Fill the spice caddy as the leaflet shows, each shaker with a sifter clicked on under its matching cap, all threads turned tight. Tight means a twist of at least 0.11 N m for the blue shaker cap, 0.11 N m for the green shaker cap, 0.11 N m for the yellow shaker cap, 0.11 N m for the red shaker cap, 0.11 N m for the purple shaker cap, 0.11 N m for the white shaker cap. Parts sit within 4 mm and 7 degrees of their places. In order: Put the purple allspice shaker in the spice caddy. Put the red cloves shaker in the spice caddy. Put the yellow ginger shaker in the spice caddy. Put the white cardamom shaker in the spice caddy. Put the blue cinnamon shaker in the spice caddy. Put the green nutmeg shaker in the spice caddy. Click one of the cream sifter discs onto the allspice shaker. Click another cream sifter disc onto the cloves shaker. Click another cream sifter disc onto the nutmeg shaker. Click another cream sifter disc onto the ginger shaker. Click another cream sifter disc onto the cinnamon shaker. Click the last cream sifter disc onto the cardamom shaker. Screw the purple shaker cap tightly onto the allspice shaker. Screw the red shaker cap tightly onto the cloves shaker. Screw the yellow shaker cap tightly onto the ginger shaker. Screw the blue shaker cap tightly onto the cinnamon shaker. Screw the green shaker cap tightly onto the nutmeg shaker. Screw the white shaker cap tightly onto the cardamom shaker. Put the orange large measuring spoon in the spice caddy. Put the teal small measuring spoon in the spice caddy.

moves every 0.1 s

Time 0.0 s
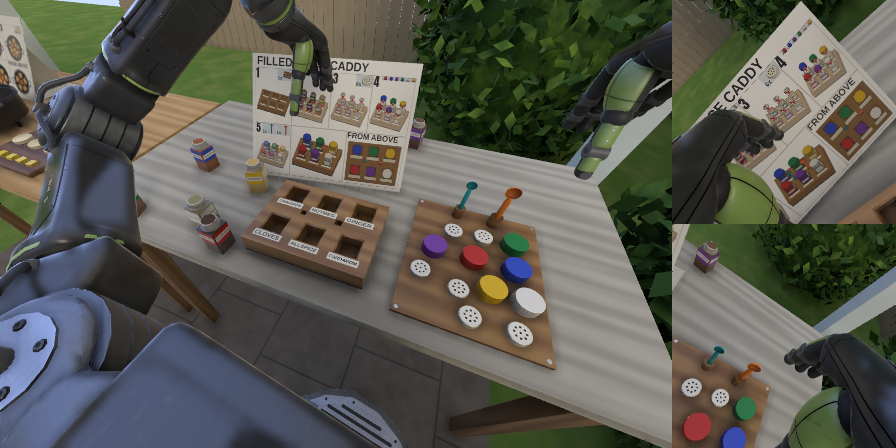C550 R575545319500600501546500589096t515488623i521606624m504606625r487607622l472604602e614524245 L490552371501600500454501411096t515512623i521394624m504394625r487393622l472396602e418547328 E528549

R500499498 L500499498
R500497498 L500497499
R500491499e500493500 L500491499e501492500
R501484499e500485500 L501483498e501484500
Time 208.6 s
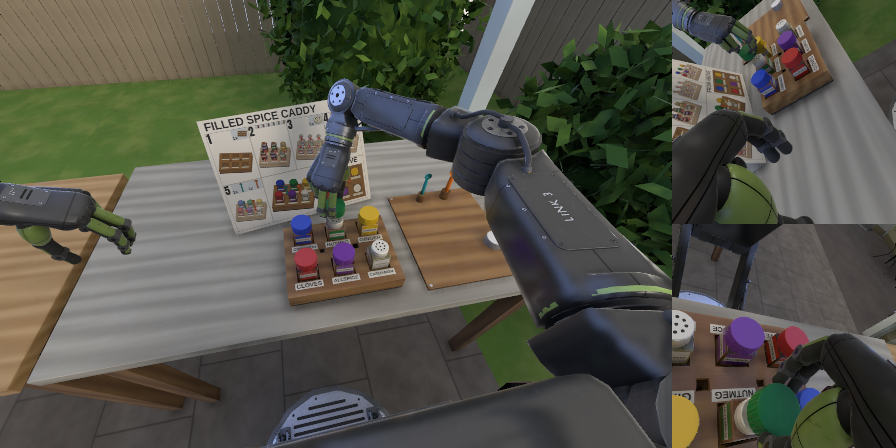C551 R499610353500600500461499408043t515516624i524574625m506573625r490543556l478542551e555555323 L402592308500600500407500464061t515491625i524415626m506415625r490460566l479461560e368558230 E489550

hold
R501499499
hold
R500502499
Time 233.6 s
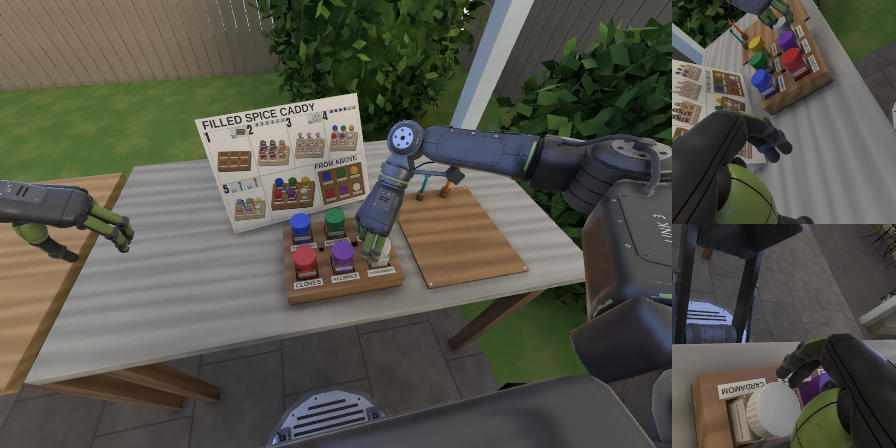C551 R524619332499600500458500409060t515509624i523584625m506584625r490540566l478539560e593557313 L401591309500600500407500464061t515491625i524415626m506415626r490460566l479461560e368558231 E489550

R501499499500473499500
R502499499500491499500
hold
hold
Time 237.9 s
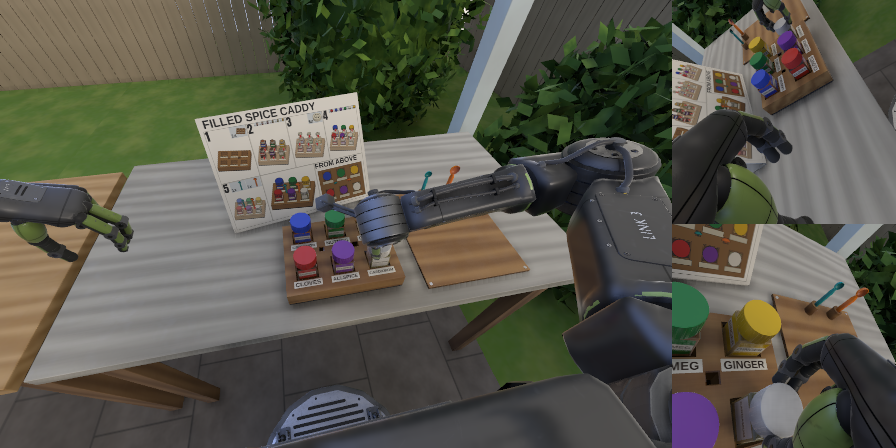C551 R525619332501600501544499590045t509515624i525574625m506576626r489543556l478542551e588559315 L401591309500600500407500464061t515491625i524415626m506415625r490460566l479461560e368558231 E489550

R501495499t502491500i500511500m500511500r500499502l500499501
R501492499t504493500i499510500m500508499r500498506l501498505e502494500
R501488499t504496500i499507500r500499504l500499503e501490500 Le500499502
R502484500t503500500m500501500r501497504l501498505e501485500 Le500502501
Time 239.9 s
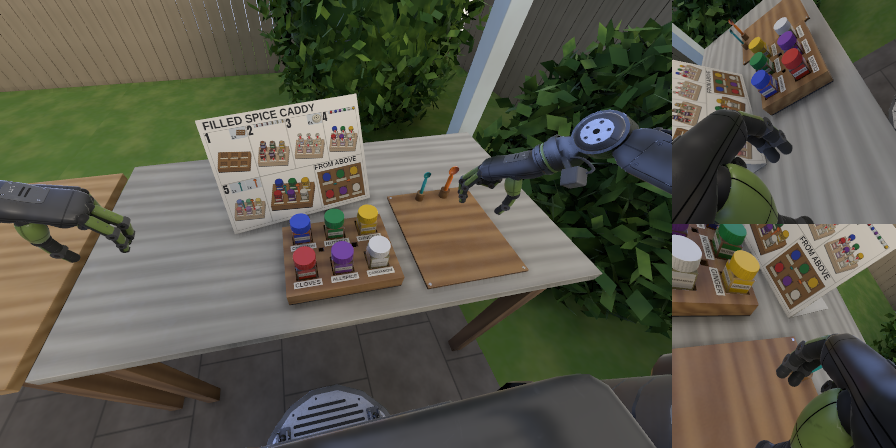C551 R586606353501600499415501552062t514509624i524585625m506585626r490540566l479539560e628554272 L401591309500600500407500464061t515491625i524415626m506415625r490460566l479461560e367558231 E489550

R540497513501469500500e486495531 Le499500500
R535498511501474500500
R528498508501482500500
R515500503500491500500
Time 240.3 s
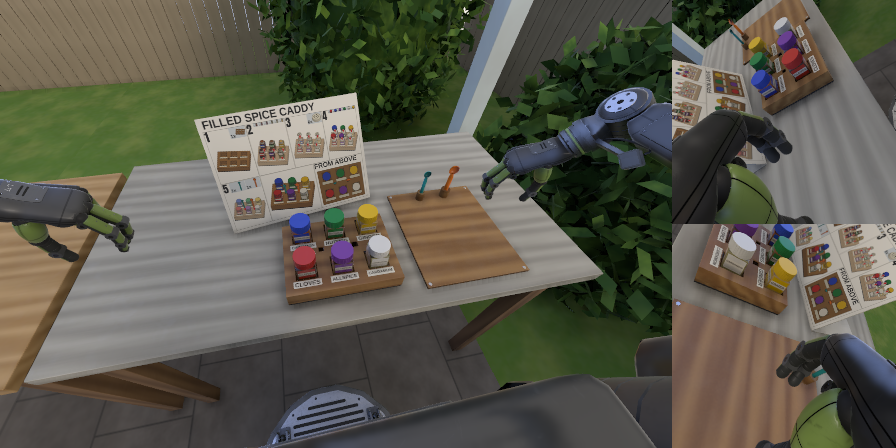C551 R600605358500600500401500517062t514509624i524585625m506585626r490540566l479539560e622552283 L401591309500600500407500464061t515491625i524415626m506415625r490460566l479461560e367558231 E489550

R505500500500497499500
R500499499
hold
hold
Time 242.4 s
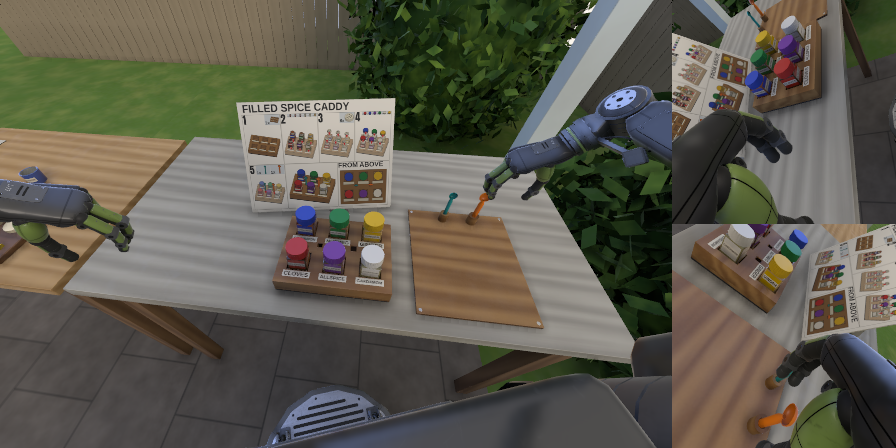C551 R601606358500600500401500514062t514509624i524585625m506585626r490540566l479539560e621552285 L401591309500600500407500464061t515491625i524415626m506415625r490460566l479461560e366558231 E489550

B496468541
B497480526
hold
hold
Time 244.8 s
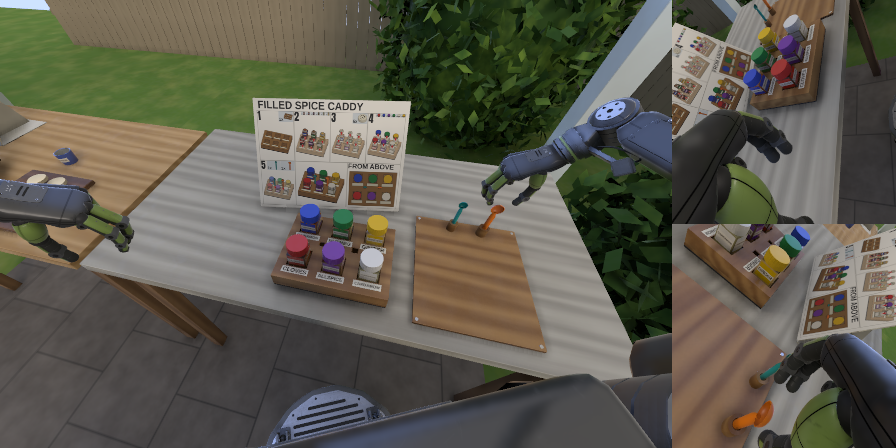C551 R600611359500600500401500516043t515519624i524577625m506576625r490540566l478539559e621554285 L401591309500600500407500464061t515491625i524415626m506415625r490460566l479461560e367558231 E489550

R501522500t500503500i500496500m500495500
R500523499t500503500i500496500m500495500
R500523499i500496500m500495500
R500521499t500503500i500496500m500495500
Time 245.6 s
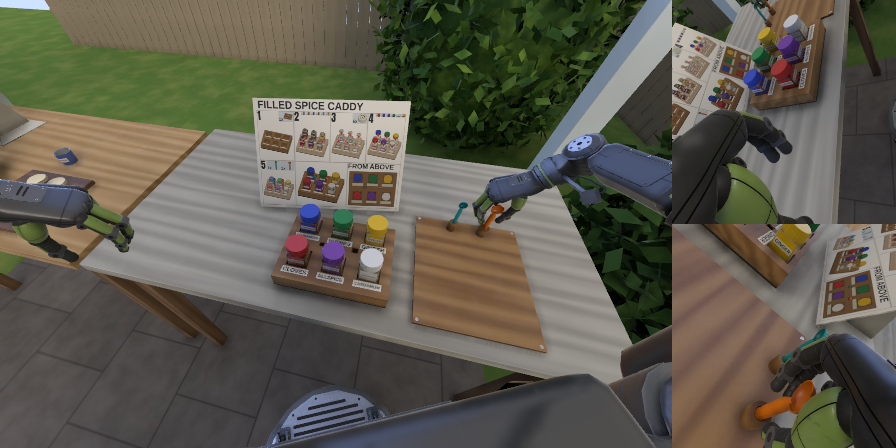C551 R600628359500600500401500516026t515525624i524567625m506564625r490540566l478539559e619559288 L401591309500600500407500464061t515491625i524415626m506415625r490460566l479461560e367558231 E489550

Rt500504500i500496500m500495500
Rt500498500i500496500m500495500
Ri500496500m500495500
Rt500497500i500496500m500495500
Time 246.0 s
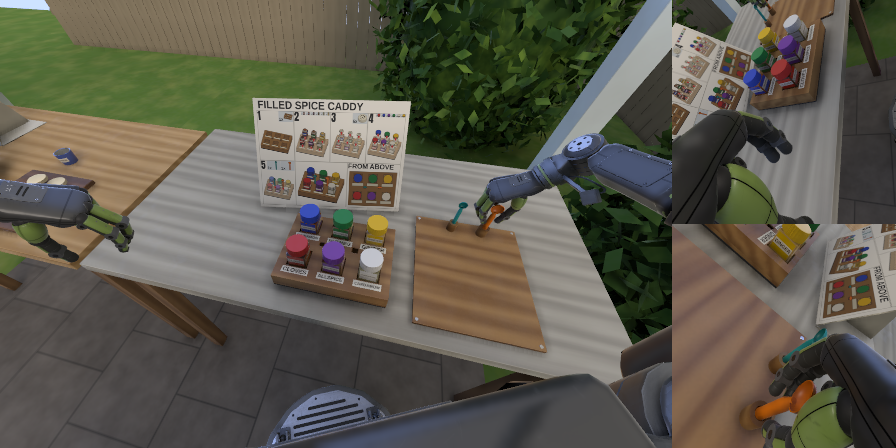C551 R600628359500600500401500516020t515526624i524562625m506558625r490540566l478539559e619559288 L401591309500600500407500464061t515491625i524415626m506415625r490460566l479461560e367558231 E489550

Ri500496500m500495500
R500491499i500496500m500495500
R500480499i500496500m500495500
R496472492i500496500
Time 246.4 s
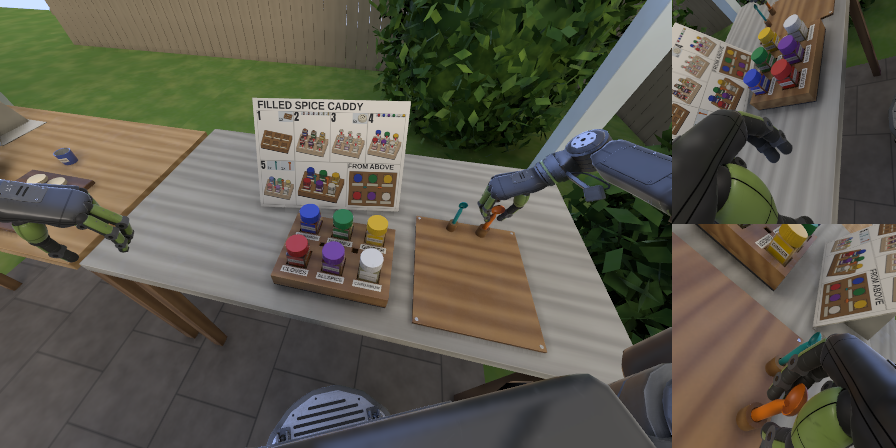C551 R601624359500600500401500516015t515525624i524557625m506552625r490540566l478539559e620558287 L401591309500600500407500464061t515491625i524415626m506415625r490460566l479461560e367558231 E489550

R490468481i500495500
R478473473i500495500
R463481469t500504500i500498500m500496498
R453488471t500508499i499499499m499496498r500500499l501500499
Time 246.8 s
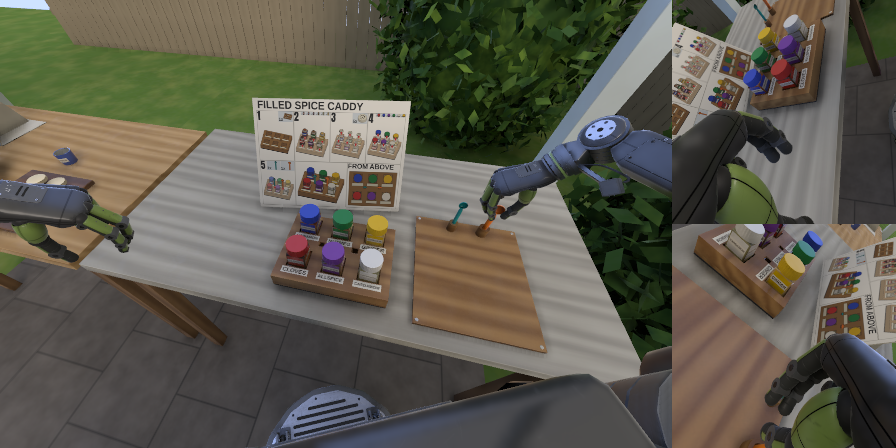C551 R591614349500600500401500516012t515525624i524552625m507551625r490540566l478539559e626555276 L401591308500600500407500464061t515491625i524415626m506415625r490460566l479461560e367558231 E489550

R448493476t500510499i499498499m499496498r500500497l501500497
R446496481t500507500i500498500m500501500r500500501l501500500e501496499 Le499500501
R446498483t500504501r500500501l500500501
R445497484t500503501m501502501l500500502
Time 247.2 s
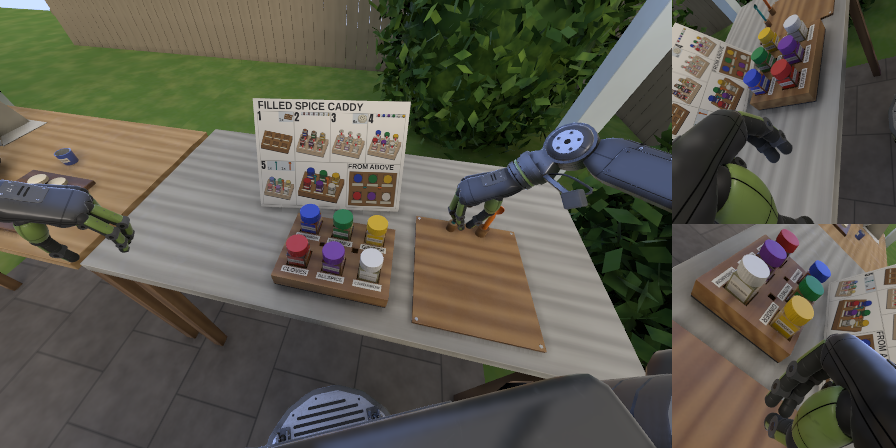C551 R569612341500600500401500516002t515533624i524551625m506550625r490540566l479539559e627554274 L401591309500600500407500464061t515491625i524415626m506415626r490460566l479461560e367558231 E489550

R445498484t500505500
R445498486t500506500
R445499489t500506500e486495526 Le500501500
R445500491500501500500t500505500e481493532
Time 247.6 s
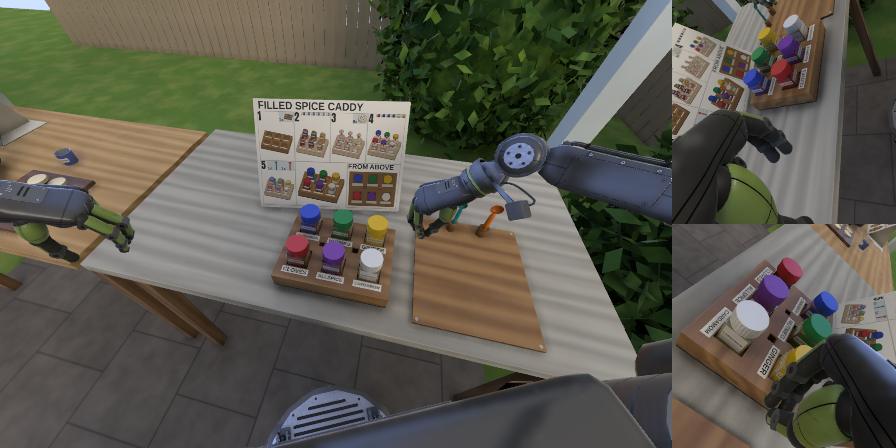C551 R545612335500600500401500516000t515539625i524550625m507550625r490540566l479539559e623553283 L401591309500600500407500464061t515491625i524415626m506415626r490460566l479461560e367558231 E489550

R445500494t500502499i500499500m499499500e477493535
R445501497t500507498i499497499m499497499r500500498l500500499e473496537
R446501501t500504498i499497499m499498499r500500497l501500497e468495538
R455502507t500507498i499497499m500497498e467497534
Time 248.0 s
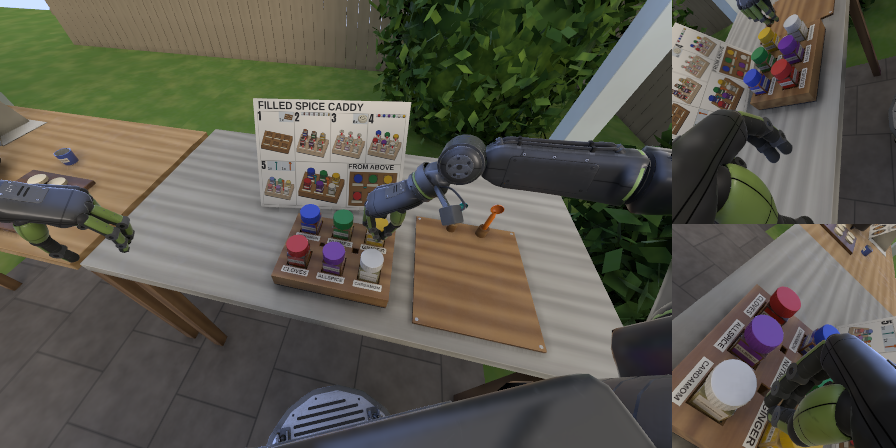C551 R521612334500600500401500517000t515541624i524550625m506550625r490540564l479539558e611550299 L401591309500600500407500464061t515491625i524415626m506415626r490460566l479461560e367558231 E489550

R468502513t500504499i499498500m500499499r500500497e473498525
R483502512l500501498
R495500505r500501498
R501499500
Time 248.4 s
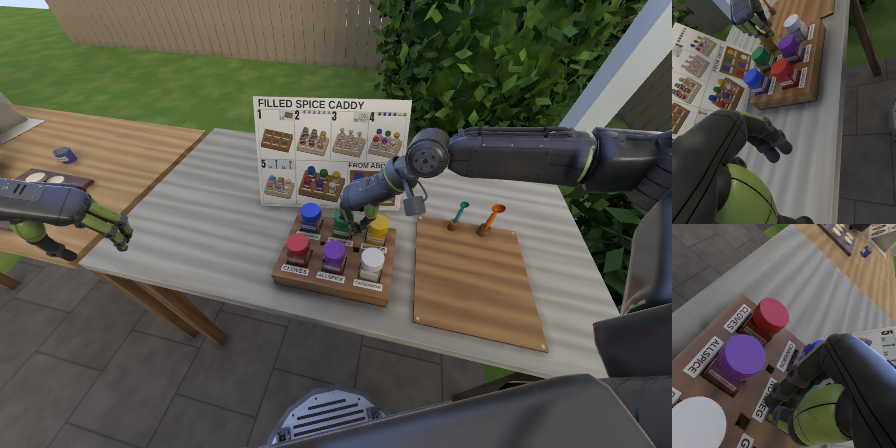C551 R512612338500600500401500517000t515541624i523550626m506550625r490540562l479540555e603549306 L401590309500600500407500464061t515491625i524415626m506415626r490460566l479461560e368558231 E489550

Rr500501499
hold
hold
hold
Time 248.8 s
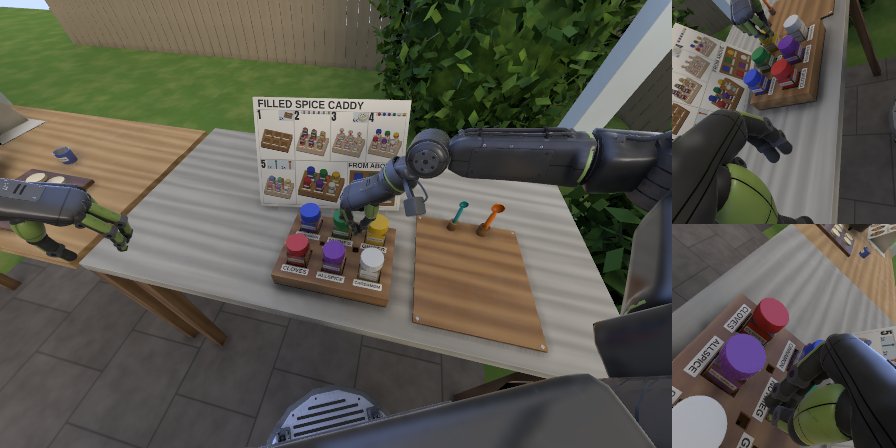C551 R512612338500600500401500517000t515541624i523550626m506550625r490541561l479540555e603549306 L401590309500600500407500464061t515491625i524415626m506415625r490460566l479461560e367558231 E489550

R502499500
hold
R502499499
hold
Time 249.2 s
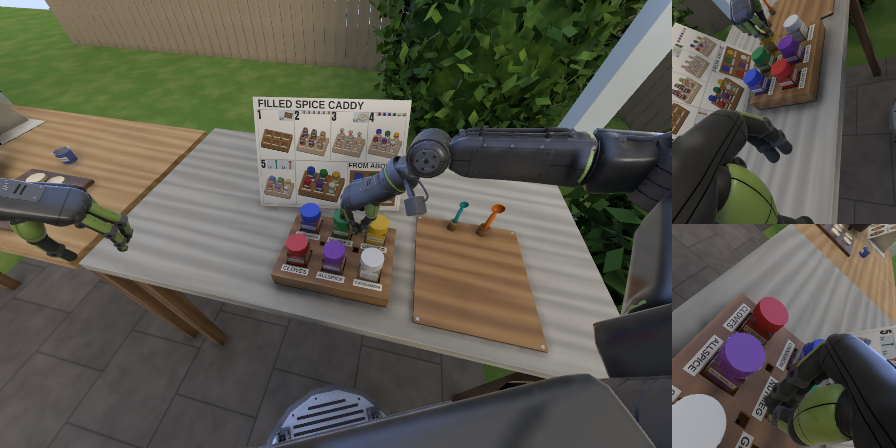C551 R512612338500600500401500517000t515541624i523550626m506550625r490541561l479540555e603549306 L401590309500600500407500464061t515491625i524415626m506415625r490460566l479461560e368558231 E489550

hold
hold
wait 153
R513497502t500503499i500499499
R527495505500501500500t500496500i501506501m501506501r500500502l500499501
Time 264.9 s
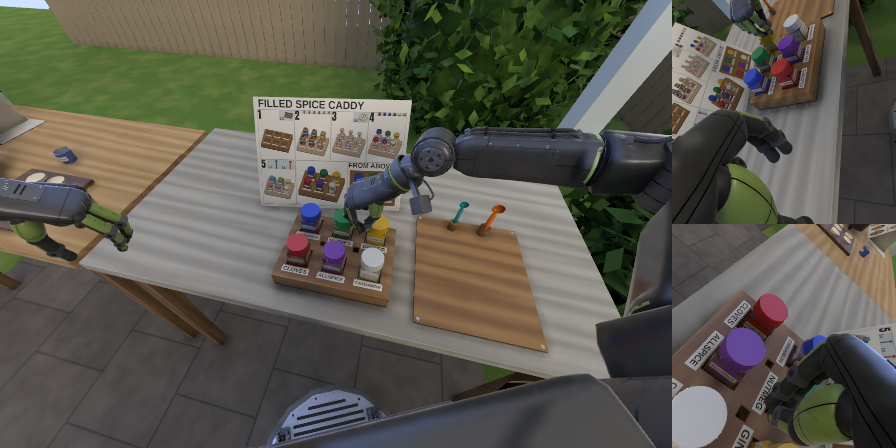C551 R516612339500600500401500517000t515541624i524550625m506550625r490541561l479540555e605549305 L401590309500600500407500464061t515491625i524415626m506415626r490460566l479461560e368558231 E489550

R540494508500502501500t500483501i503519502m501520502r500499503l500500502
R548495509500503500500t500474500i502524501m500527500r500499505l500500502
R552496510500503500500t500476500i500523499m500524499r500499503l500500502e523500474
R551496511500503500500t500486499i498515498r500500502l500500502
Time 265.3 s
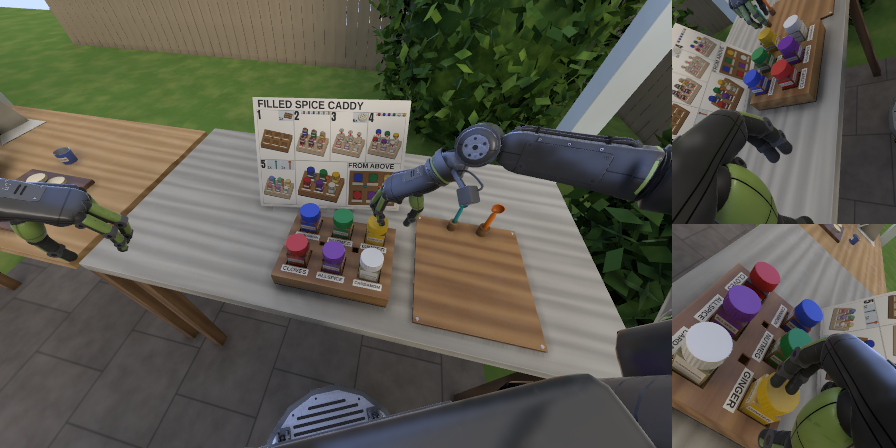C551 R536610344499600500402499521045t515516625i525575626m507577625r490540565l478540558e615551294 L401590309500600500407500464061t515491625i524415626m506415625r490460566l479461560e367558231 E489550

R551496512500503500500
R551497511499504500500
R552497511500504500500l501499501
R552498511500503499500
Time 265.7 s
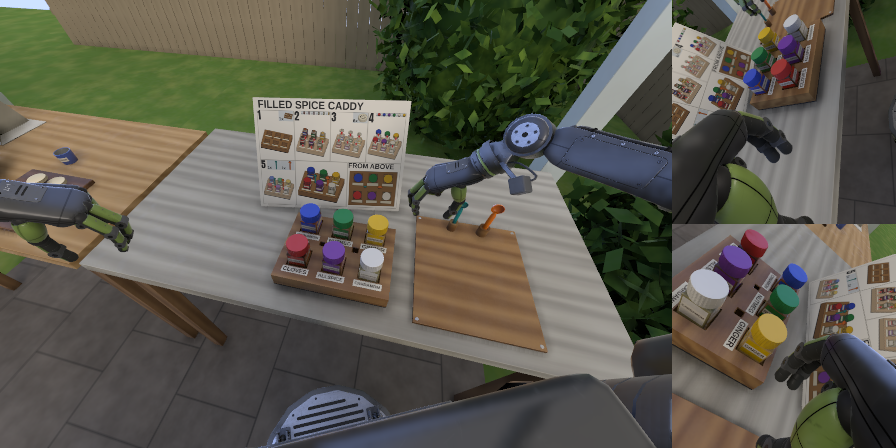C551 R558610349499600500404499527052t515513624i524580625m507580625r490540566l479539559e622553284 L401591309500600500407500464061t515491625i524415626m506415625r490460566l479461560e367558231 E489550

R551498511500503499500
R551497511500503500500
R551498510500503500500e503499492
R551499510500503499500e501498496
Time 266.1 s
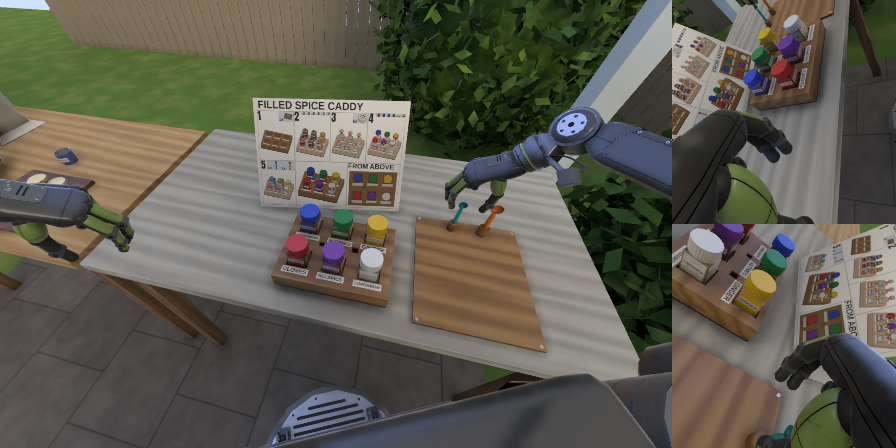C551 R580610354499600500405499531052t515513624i524580625m507580625r490540566l479539559e625554279 L401591309500600500407500464061t515491625i524415626m506415625r490460566l479461560e367558231 E489550

R550499511500503499500e499499500
R547500510500503500500e499501503
R539500508500503500500e498500504
R528501506
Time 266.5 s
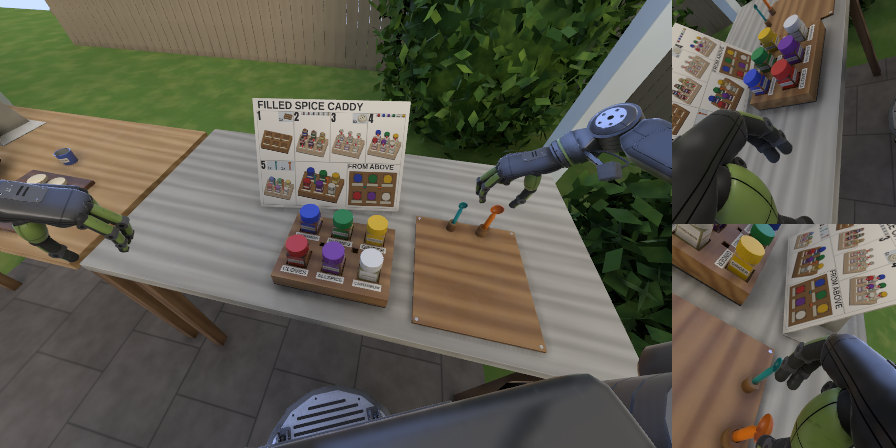C551 R598610358499600499406499535052t515513624i524580625m507580625r490540566l479539559e624554279 L401591309500600500407500464061t515491625i524415626m506415626r490460566l479461560e367558231 E489550

R515501503
R504500500
hold
hold
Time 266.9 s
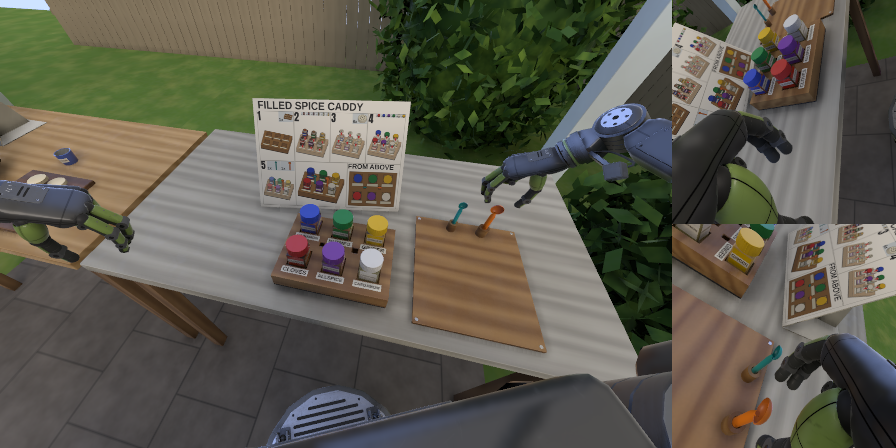C551 R601611359499600499406500535052t515513624i524580625m507580625r490540566l479539559e624554280 L401591309500600500407500464061t515491625i524415626m506415625r490460566l479461560e367558231 E489550

hold
hold
R499498499
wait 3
R499511499501496500500t500505500i500495500m500495500
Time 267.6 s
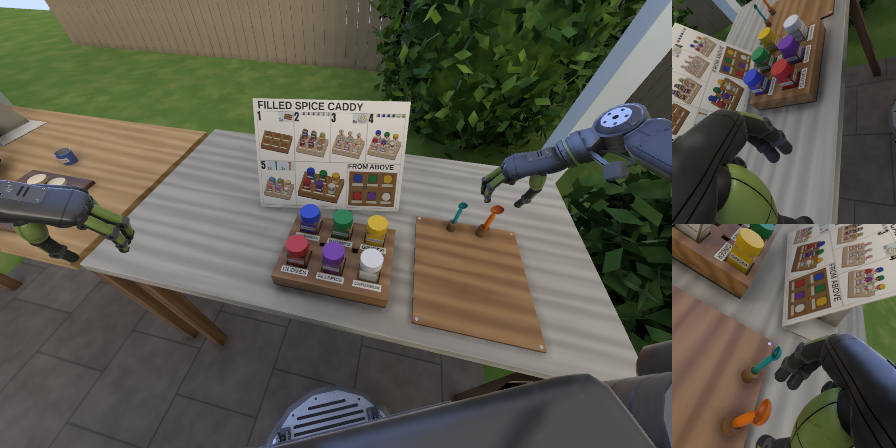C551 R601611359500600500406500534052t515513624i524580625m507580625r490540566l479539559e624554280 L401591309500600500407500464061t515491625i524415626m506415625r490460566l479461560e367558231 E489550

R498523499501493499500
R499528499500495499500t500505500i500495500
R500528499t500504500i500495500m500496500
R500526499t500504500i500495500m500496500
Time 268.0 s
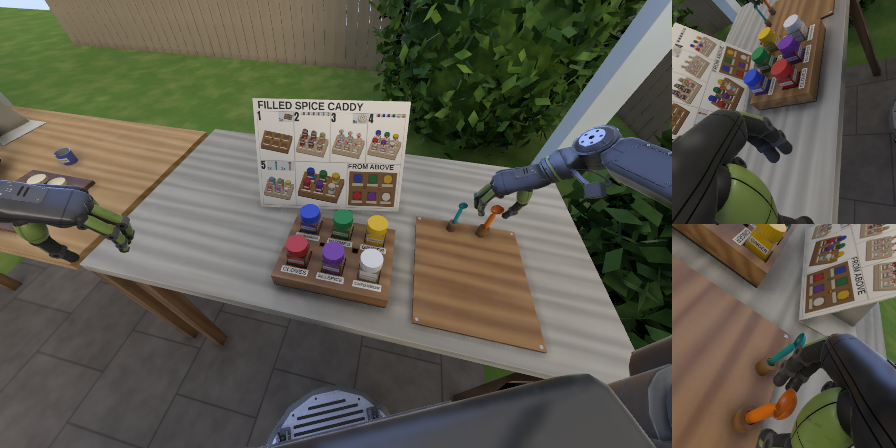C551 R600623359500600500404500529040t515519624i524573625m507574625r490540566l479539559e622557283 L401591309500600500407500464061t515491625i524415626m506415626r490460566l479461560e367558231 E489550

R500522498i500495500m500496500
R500512499t500504500i500495500m500496500
R500504499t500504500i500495500m500496500
Rt500504500i500495500m500496500
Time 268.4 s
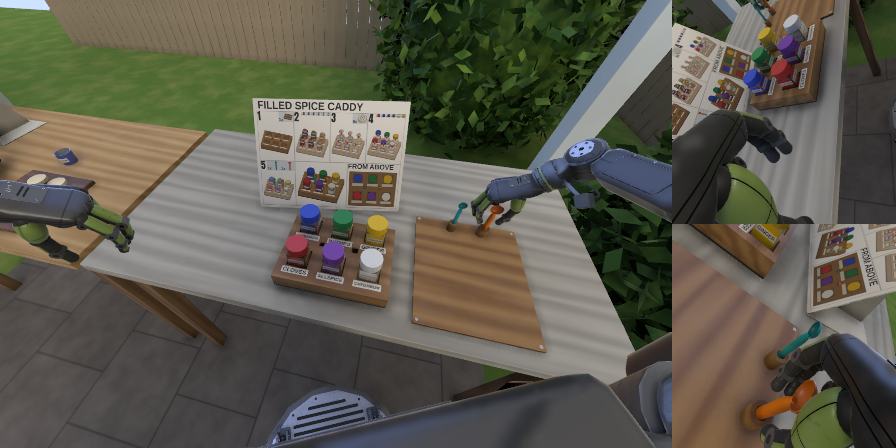C551 R600628359500600500404500529030t515524624i524567625m507569625r490540566l479539559e622559284 L401591309500600500407500464061t515491625i524415626m506415625r490460566l479461560e367558231 E489550

Rt500504500i500495500m500496500
Rt500504500i500495500m500496500
Rt500504500i500495500m500496500
Rt500504500i500495500m500496500
